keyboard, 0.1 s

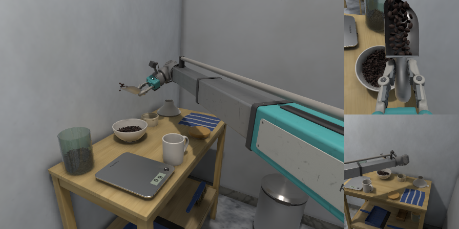R -142 254 912, -74 41 -54, -67 -35 65, 17. Camera 458, 0 37 93, 100 -1 0

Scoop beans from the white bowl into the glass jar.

> r12 x17
